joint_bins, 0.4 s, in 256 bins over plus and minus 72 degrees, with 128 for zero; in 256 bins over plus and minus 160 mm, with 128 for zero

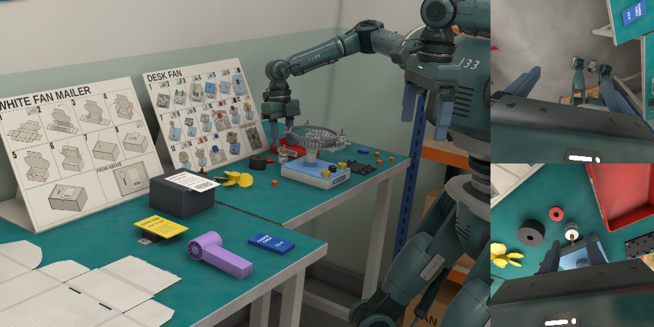R joints 50 93 -70 97 -77 75 -110, 319 -487 69, -10 22 -97, -93 -37 1, 43. L joints -18 125 43 122 -51 89 -130, 329 256 345, 0 0 -100, 0 -100 0, 110. Torso joints 398. Base. Camera 1019 1368 679, -29 -90 -33, -96 28 8

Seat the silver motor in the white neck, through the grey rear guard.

124 126 125 128 126 121 129 99 128 128 128 128 128 128 128 255 128 128 128 128
